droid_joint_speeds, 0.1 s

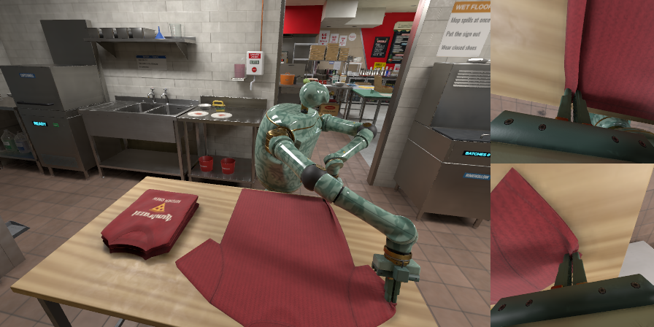R joints 100 39 -109 43 -118 78 -129, 673 -491 817, 16 -30 -94, 89 46 1, 4. L joints 107 -10 -110 102 113 -82 71, 334 -100 815, 1 0 -100, -89 -45 0, 6. Torso joints 232. Base. Camera 579 -1108 1467, -55 72 -43, 79 61 2

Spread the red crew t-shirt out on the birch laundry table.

[0.01, 0.02, 0.00, 0.04, -0.01, 0.00, 0.02, 0.94, 0.00, 0.00, 0.00, 0.00, 0.00, 0.00, 0.00, 0.94, 0.000, 0.000, 0.000, 0.00]
